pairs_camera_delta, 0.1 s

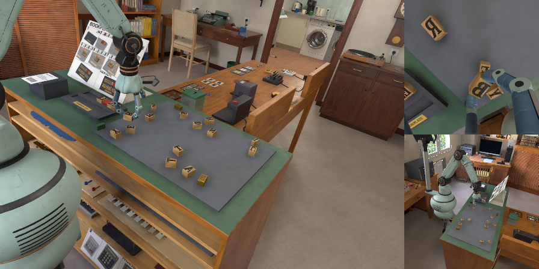R -262 -83 982, -11 83 54, -24 51 -83, 94, tips 0 -111 126, 23 14 148, -22 13 147. Base. Camera 1412, 14 -85 -51

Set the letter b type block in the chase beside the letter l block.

position x=-44 y=-30 z=+37 rotation rx=+3.5 ry=-15.3 rz=-10.9 grip=-15 thumb thumb_x=+0 thumb_y=+0 thumb_z=+0 index index_x=-8 index_y=-1 index_z=-2 middle middle_x=+8 middle_y=-1 middle_z=-2
